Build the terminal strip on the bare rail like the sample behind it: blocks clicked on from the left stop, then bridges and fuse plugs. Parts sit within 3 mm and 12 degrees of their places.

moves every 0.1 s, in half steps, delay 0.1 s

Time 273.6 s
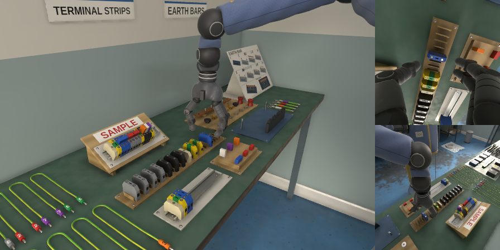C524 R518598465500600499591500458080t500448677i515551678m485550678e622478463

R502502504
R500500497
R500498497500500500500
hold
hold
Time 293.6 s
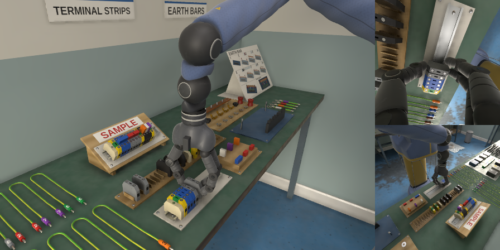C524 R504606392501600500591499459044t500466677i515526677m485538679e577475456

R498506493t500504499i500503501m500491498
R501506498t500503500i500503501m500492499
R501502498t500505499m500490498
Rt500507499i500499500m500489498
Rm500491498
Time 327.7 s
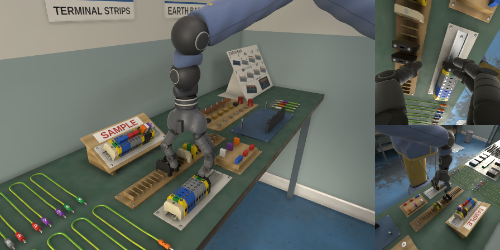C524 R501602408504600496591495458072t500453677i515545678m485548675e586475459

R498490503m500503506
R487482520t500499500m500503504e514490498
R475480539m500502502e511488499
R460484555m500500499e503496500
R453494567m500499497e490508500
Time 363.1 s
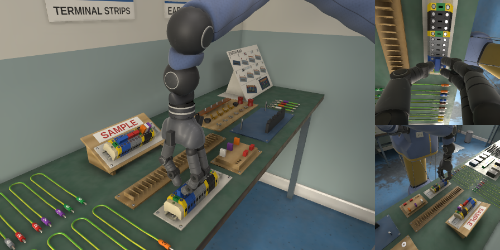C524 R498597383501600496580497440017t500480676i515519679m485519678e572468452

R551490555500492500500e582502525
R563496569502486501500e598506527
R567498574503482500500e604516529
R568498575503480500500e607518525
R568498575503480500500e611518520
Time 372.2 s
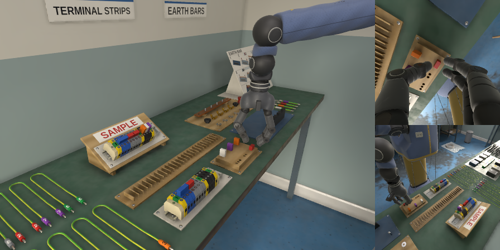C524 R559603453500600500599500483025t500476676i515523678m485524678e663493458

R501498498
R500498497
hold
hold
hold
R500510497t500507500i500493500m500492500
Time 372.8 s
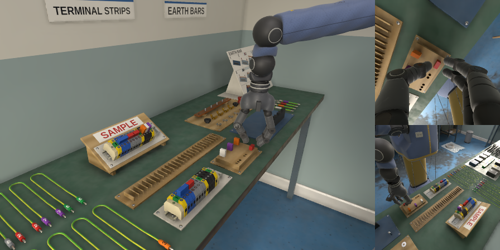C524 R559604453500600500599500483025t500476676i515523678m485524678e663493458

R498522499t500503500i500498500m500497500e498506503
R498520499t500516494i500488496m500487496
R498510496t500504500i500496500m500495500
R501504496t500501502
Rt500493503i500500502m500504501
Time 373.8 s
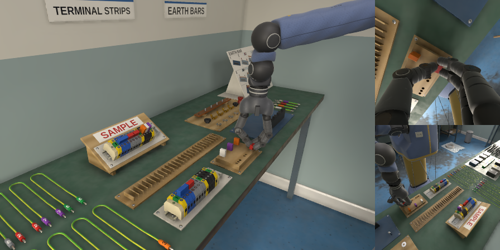C524 R559607453500600500598500482000t500490673i515505673m485514677e662493459

R488428486t500518491i500493497m500477490e500472493
R473440469t500515493i500496498m500479491e477462497
R458460453500500497500t500512495i500498500m500482493e452460506
R444480439498500496500t500509496i500500501m500484494e429460511
R433494426497500498500t500507497i500502501m500485494e413462511
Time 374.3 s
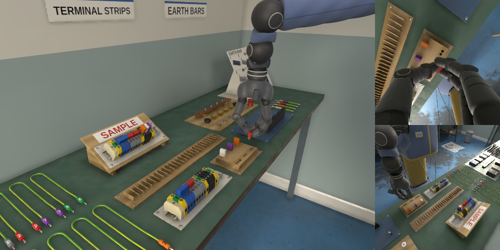C524 R553592447500600500598500482000t500491673i515502673m485515678e657484458

R431498422497500498500t500504498i500503501m500487495e404466509
R430496421t500502499i500505502m500489496e404470507
R430498421496500499500t500501500i500505502m500491497e404474504
R430498421496500499500t500501500i500505502e403478501
R430498421t500501500e401482497
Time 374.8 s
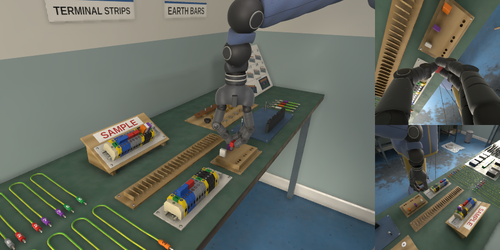C524 R534591426503600498598496482000t500490674i515504674m485515678e629473460

R430498421497500498500t500501500m500492497e398486495
R430498421t500501500e397486489
R430498423497502500500t500501499m500494497e405488485
R437498428497502500500t500502499i500502501m500493497
R446502436m500494498
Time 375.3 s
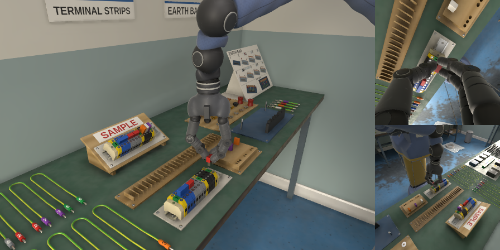C524 R514591405506600496598494482001t500487676i515508675m485513677e598466457

R461514455t500506498i500500501m500493497
R480524477t500507497i500498499m500491497
R495518491t500507498i500498499
R500506497t500505498m500492497
R500500497t500504499i500501501
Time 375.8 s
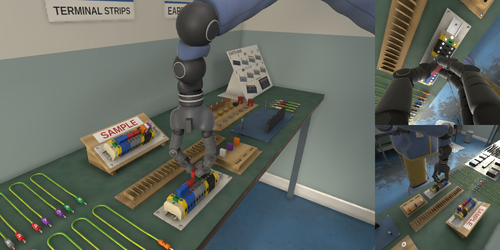C524 R506596395506600496598493481001t500488675i515508675m485513678e583468455

Rt500503499m500493498
Rt500502499i500502501m500494498
Rt500501500i500502501
Ri500503501m500495499
Rt500501500m500496499
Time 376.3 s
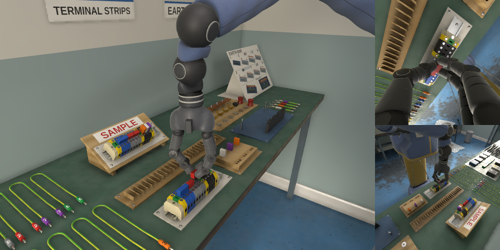C524 R505596395505600495598494481002t500487676i515510677m485513678e583469455

R500498497501500498500t500501499i500502500m500498499
R500500497500504490500
R500502497498506483500t500500499i500502500m500498499e463496486
R500506497500504487500t500502500i500500501m500497499
R500508497t500505498i500498499m500495498
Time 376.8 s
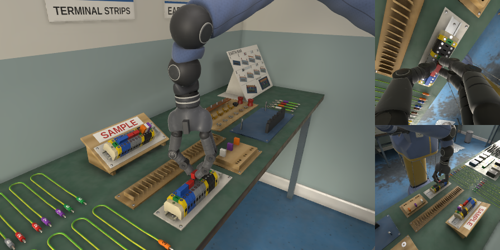C524 R506597395512599495597487479005t500485676i515513677m485513678e579468453

R502512497t500508497i500495498m500492497
R502514497
R501512498t500505498
R500508497i500500501m500493497
Rt500503499m500494498
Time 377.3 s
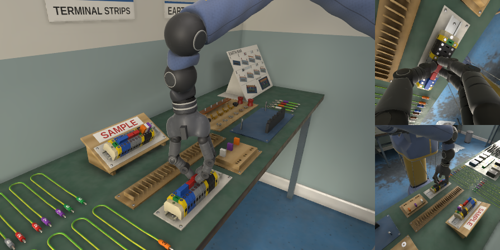C524 R506600395514599495597485478001t500488675i515509676m485513678e576470453

Ri500501501
Rt500502500i500501500
Rt500501500m500494498
Ri500501500m500496499
R501502498t500501500m500499499
R501504498t500499500m500501500
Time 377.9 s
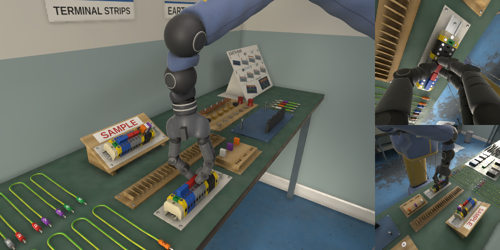C524 R505601395514599495597485478002t500488675i515510677m485514678e576470454

R502500497t500497500i500502500m500502500
R502494497t500495500i500503500m500502499
R501478498t500494500i500505500m500503499
R503464502t500487501i500514501m500511500
R514468518t500486501i500516501m500512500
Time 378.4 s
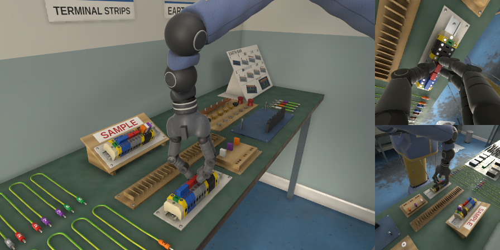C524 R506599395514599495597485478009t500484675i515513677m485517678e577469453

R525480540t500489501e551494512
R538490562502500501500e574500519
R548496575502500504500e592510525
R553498582502500504500e600514524
R552496583504500505500e601516520
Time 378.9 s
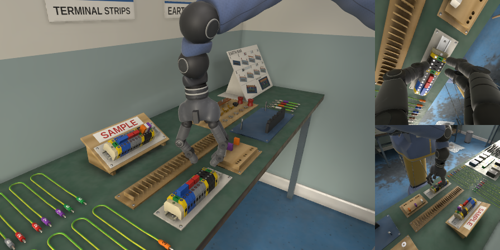C524 R514595409512599495597487478037t500470676i515529678m485529678e594468457

R553496582504502505500e603520517
R553496582504502505500e601522513
R552498583504500505500e598526510
R552498583504500505500e596528506
R554498584505500506500e594530502
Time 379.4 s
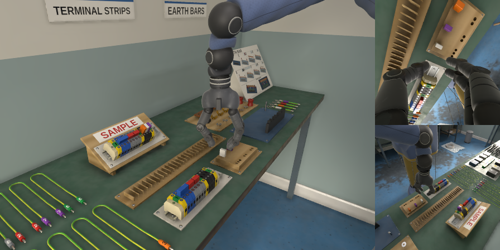C524 R529594432506600496597493478037t500469676i515529678m485529678e622473461

R552498583505500506500e591532500
R549496581504500505500e585532498
R550498576505500504500e576534496
R539502561e555528497
R525512542e533524500
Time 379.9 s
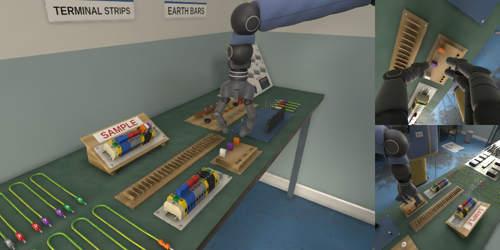C524 R544595456500600499597499477037t500469676i515529678m485529678e647481460

R513524520503500500500e513520503
R504532505e501518506
R500522500e499512504
R500508497e503508502
R501500496e504506501
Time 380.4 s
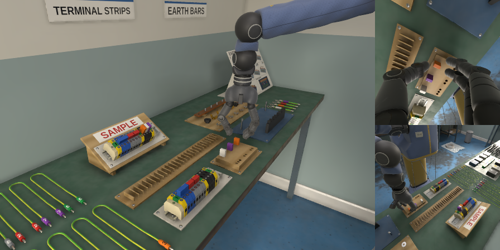C524 R547601463500600500597500477037t500469676i515529678m485529678e651486460

Re502504501
hold
hold
R500514497t500504500i500497500m500496500
R500530497t500511500i500489500m500489500
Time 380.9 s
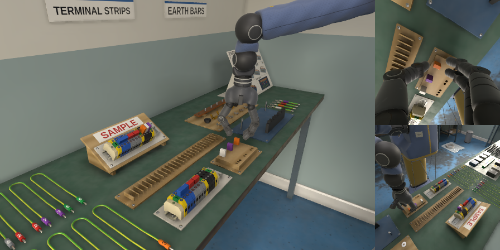C524 R547602462500600500597500477037t500469676i515529678m485529678e651486461

R500526497t500511500m500489500
R500512497t500510500i500489500m500489500
R501504496t500509497i500493498m500493498
R501496496t500523489i500483493m500482493
R500478497t500534480i500475487m500472486
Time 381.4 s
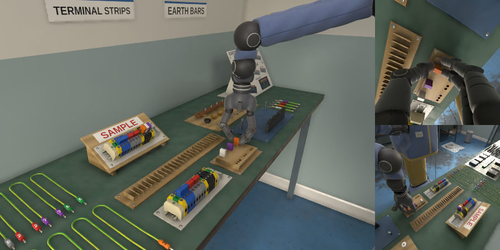C524 R547607462500600500597500477013t500482676i515516677m485518678e650488462

R500456497t500530483i500480490e508484493
R496436492t500524487i500490496m500467485e507476490
R489424481t500520490i500495499m500467485e502472491
R478440460t500519491i500496499m500468486e485472496
R465464440t500518492i500497499m500470487e464472500
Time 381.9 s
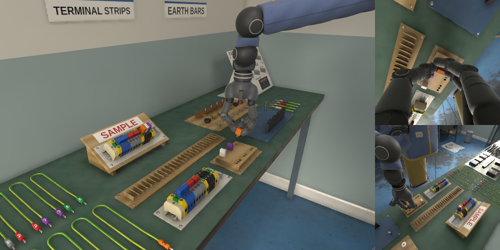C524 R546595461500600500597500477000t500489673i515500671m485521679e651483460

R454484422498502499500t500516493i500499500m500474490e448474502
R448492410t500514493i500501500m500476490e436478504
R445496404t500512495i500502501m500478492e431476505
R446498403t500510496i500503501m500479492e425478503
R446498403t500509496m500478491e422480500
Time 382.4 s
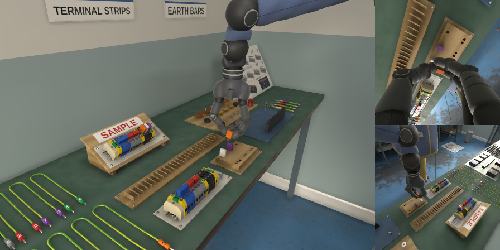C524 R533590440500600500597500476000t500488674i515501672m485521679e634474460

R446498403499502502500t500508496i500503501e418482498
R446498403t500508497m500479492e415482495
R446496406i500502501e413482491
R450498411t500511496i500500501
R455504420
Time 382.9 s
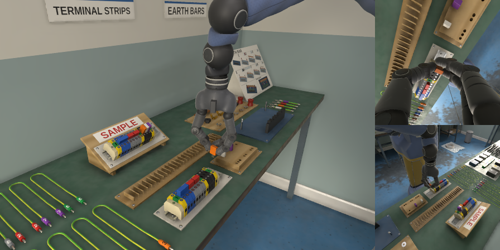C524 R518590414500600501597500476004t500486675i515505673m485519678e609466458

R469514446
R483524469t500511496m500482494
R494518488t500509496i500501500m500484494
R499506494t500508497i500502501
R500500497t500506498i500503502m500485495
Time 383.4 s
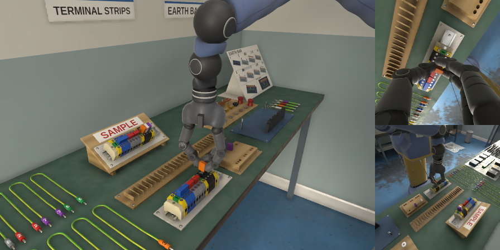C524 R511595401500600500597500476004t500486676i515504674m485519679e594467457

Ri500503501m500486495
Rt500505498i500503501
Rt500504499i500503501m500488496
Ri500503501
Rm500488495
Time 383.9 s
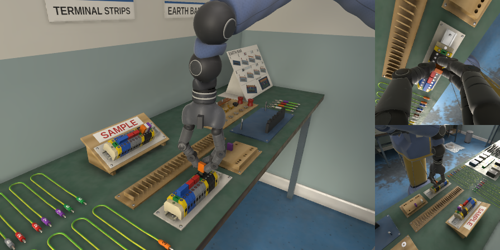C524 R511595401500600500597500476007t500484676i515509675m485519678e594468457

R500498497498498499500t500505498m500490496
R498502499490492493500t500505498i500501501m500491497e502508504
R496504502484486488500
R497506500489488491500i500501500m500490497
R498510499
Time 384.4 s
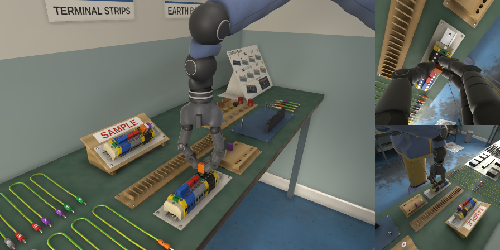C524 R510596401505600493598494482009t500483677i515511677m485518678e593469457

R501510496t500505498m500491497
R502510497
Rm500490496
Rt500507497i500499500m500489496
Rt500508497i500498500
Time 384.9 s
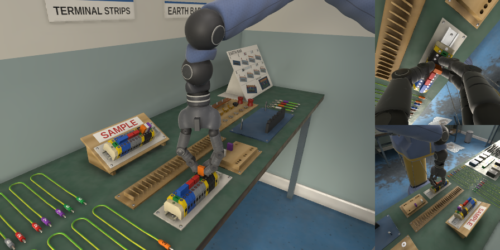C524 R510599402506599492598493484009t500483677i515511676m485518678e592471458

Rt500509496i500497499m500488495
R500498497t500507497i500498499m500491496
R500500497t500502499i500501500m500497499
R500502497t500499500i500503500m500501500
R500498497t500497500i500504501m500502500
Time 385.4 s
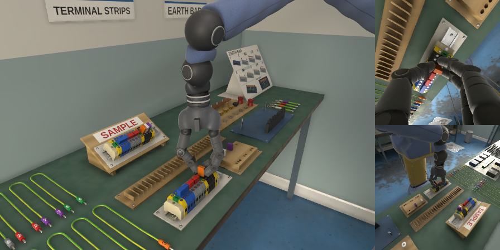C524 R510599402506599492598493484009t500483676i515510676m485518678e592471458

R500490497t500496500i500505501m500503500
R496470499t500496500i500505501m500504500
R488454503502502501500t500488500i500514501m500511500e512474491
R473456509506508505500t500482500i500522501m500518500
R459468514511512509500t500476500i500528501m500524500
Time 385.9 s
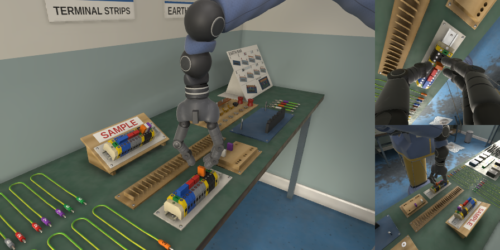C524 R508593403505600493598494482028t500473677i515521677m485527678e593468457

R460492512512510507500m500516500
R470512510509506505500
R486518505
R497518500
R500516497
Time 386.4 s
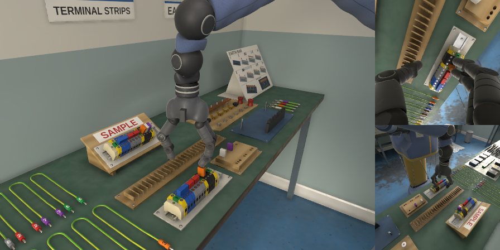C524 R501593406501600499597499476070t500453677i515545678m485546678e588466455

R500520497
R498524499e498514506
R498526499e498514506
R500526500
Rm500498503
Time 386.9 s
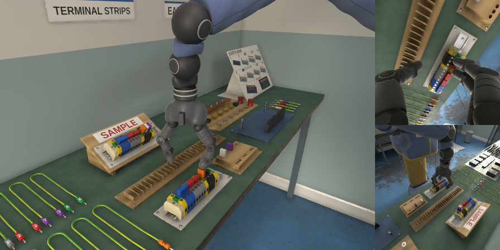C524 R500595406503600498597497476071t500453677i515545678m485548675e586467455

Rm500498504
hold
R501518498t500504500i500496500m500495504
R504500501t500512500i500488500m500488503
R511484506t500512500
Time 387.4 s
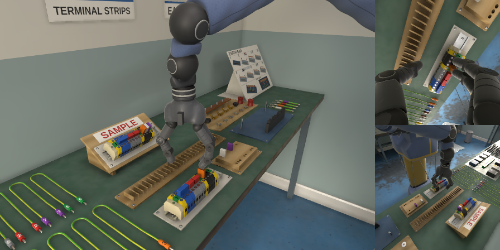C524 R500595406504600497597496476068t500455677i515543678m485547677e585467455

R526480522t500512500i500488500m500488500
R541480539t500505500i500495500m500489500e576498516
R556486558502500504500t500504500i500496500m500495500e592506518
R566494571m500495500e601518520
R570498577t500506498i500496499m500498499e605522518
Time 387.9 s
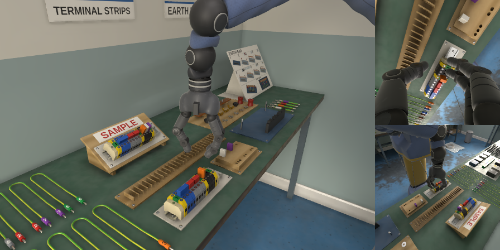C524 R511592418500600499597500476041t500468677i515531678m485532678e601467458

R570498577t500501500i500500501m500499500e601524513
R568498575501498498500i500500501m500499500e595526508
R563500569e589526506
R548510549
R528520529
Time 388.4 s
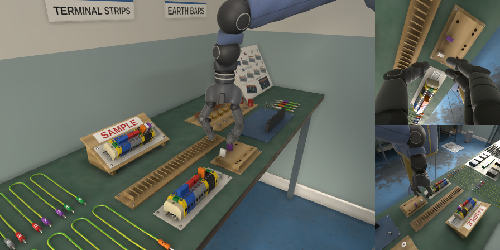C524 R529593438499600499597500477038t500470677i515530679m485530678e629473460

R510536513
R502540501
R500526497
R500510497
hold
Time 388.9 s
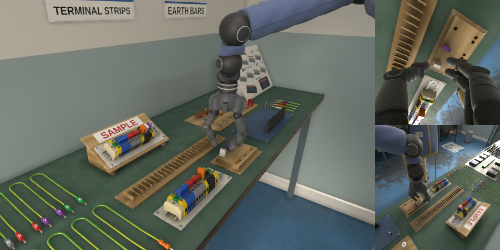C524 R532601441500600499597500477038t500469677i515530679m485530678e631479462

hold
hold
R501516498t500504500i500494499m500496500
R501532498t500512500i500487499m500488500e495516506
R500528497t500512500i500487500e496512505
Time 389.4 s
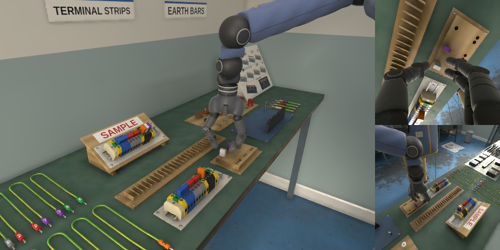C524 R532604441500600499597500477033t500472677i515527678m485528678e631480463

R500514497t500507500i500494500m500493500
R501504496t500510496i500492497m500492497
R501496496t500522490i500483493m500483493
R500478497t500529485i500477490m500476490
R500460497t500528485m500474488
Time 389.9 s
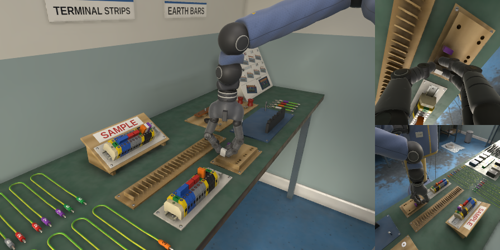C524 R532607441500600500597500477005t500486674i515507674m485519678e629481463

R499440492t500523488m500471487
R494428485t500517492i500497499m500475490e509470489
R484438468500502500500t500512495i500501501m500479492e491464488
R475460448t500508497i500504502m500483494
R465480428t500506498i500505503
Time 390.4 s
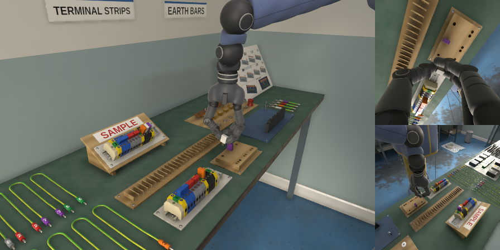C524 R529592436499600500597501476001t500488674i515501672m485521678e631474460

R458494414t500501500i500508504m500486496e430480496
R455498407e419480493
R455496407t500505498i500503501e421484492
R460500414t500509497e426488491
R466504426i500498500e433496491
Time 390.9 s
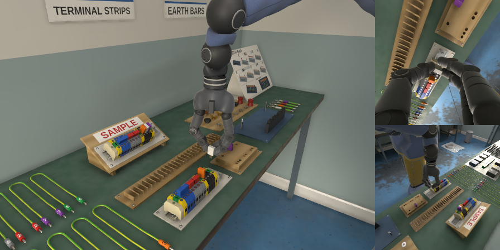C524 R517591413500600500597500476007t500484676i515508676m485518678e610467458

R476514449t500510496i500498499m500488495e454506497
R488522473t500508497i500499500m500489496
R497518488t500505498i500503501m500491497
R499508494t500502500i500505502m500493498
Rt500501500
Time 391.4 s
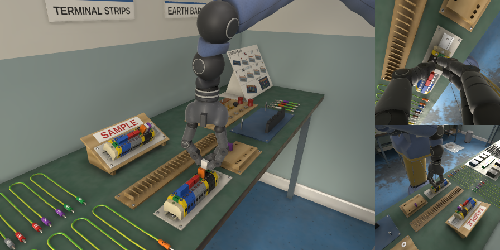C524 R513595404500600500597500476007t500484676i515508676m485519679e597467457

Ri500503501
Rt500503499m500494498
hold
Ri500501500m500495498
R501498498
hold
R500498497
